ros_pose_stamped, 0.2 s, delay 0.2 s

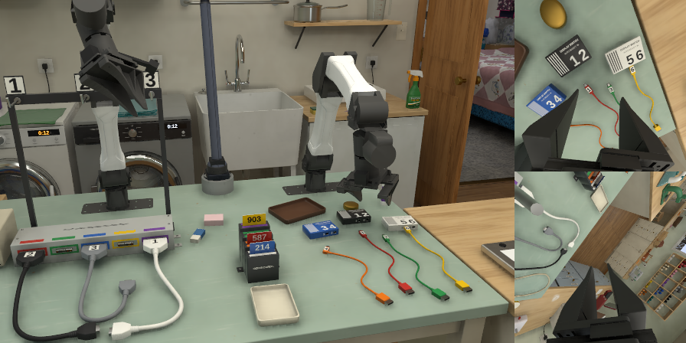R 421 -201 369, 63 28 -72, 33 75 58, 24. L 371 349 96, -3 14 -99, 69 72 8, 70. Camera 1367 -162 586, -91 19 -36, 21 98 0
right_pose: {position: {x: 0.4211, y: -0.2013, z: 0.3691}, orientation: {x: 0.260, y: 0.891, z: 0.242, w: 0.282}}
right_gripper: {position: 0.0244}
left_pose: {position: {x: 0.3707, y: 0.3487, z: 0.0962}, orientation: {x: -0.369, y: -0.927, z: -0.059, w: 0.039}}
left_gripper: {position: 0.0700}

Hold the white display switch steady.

right_pose: {position: {x: 0.4121, y: -0.1491, z: 0.3569}, orientation: {x: 0.281, y: 0.892, z: 0.247, w: 0.252}}
right_gripper: {position: 0.0245}
left_pose: {position: {x: 0.3655, y: 0.3688, z: 0.0865}, orientation: {x: -0.491, y: -0.867, z: -0.072, w: 0.057}}
